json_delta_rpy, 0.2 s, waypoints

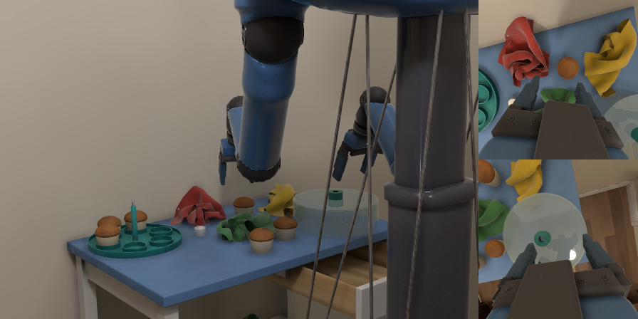R 417 -301 966, 39 0 -92, -1 -100 0, 94. L 634 -65 947, 36 -15 -92, -39 -92 0, 72. Base. Camera -984 1012 1401, 81 -55 -20, -56 -83 -3

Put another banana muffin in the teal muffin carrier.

{"right": {"position": {"x": 0.2, "y": 0.6, "z": 0.3}, "rotation": {"roll": 0.1, "pitch": 0.8, "yaw": 0.1}}, "left": {"position": {"x": 7.0, "y": -26.2, "z": -28.6}, "rotation": {"roll": -0.1, "pitch": 0.2, "yaw": 1.7}}, "base": {"forward": -0.2, "left": 0.1, "turn_left": 0.0}}
